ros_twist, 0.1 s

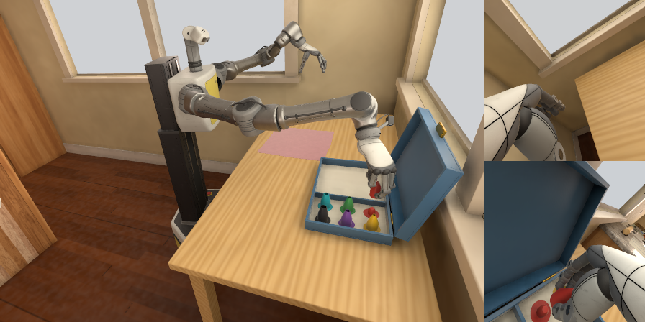R 756 -635 102, 0 0 -100, 25 -97 0, 21, tips 15 32 134, 26 67 135, 7 71 135, -11 47 60. L 626 249 245, 0 0 -100, -100 0 0, 104, tips 9 10 133, 25 -112 135, 6 -113 135, -11 -113 131. Base. Camera 511 -1306 601, -18 84 -51, 98 15 -9

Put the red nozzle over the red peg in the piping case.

right_twist: {linear: {x: 0.008, y: 0.001, z: -0.123}, angular: {x: -0.04, y: -0.02, z: 0.00}}
right_gripper: {position: 0.006}
right_thumb: {thumb_x: 0.000, thumb_y: 0.000, thumb_z: 0.000}
right_index: {index_x: 0.000, index_y: 0.000, index_z: 0.000}
right_middle: {middle_x: 0.000, middle_y: 0.000, middle_z: 0.000}
right_ring: {ring_x: 0.000, ring_y: 0.000, ring_z: 0.000}
left_twist: {linear: {x: 0.000, y: 0.000, z: 0.000}, angular: {x: 0.00, y: 0.00, z: 0.00}}
left_gripper: {position: 0.104}
left_thumb: {thumb_x: 0.000, thumb_y: 0.000, thumb_z: 0.000}
left_index: {index_x: 0.000, index_y: 0.000, index_z: 0.000}
left_middle: {middle_x: 0.000, middle_y: 0.000, middle_z: 0.000}
left_ring: {ring_x: 0.000, ring_y: 0.000, ring_z: 0.000}
cmd_vel: {linear: {x: 0.000, y: 0.000}, angular: {z: 0.00}}
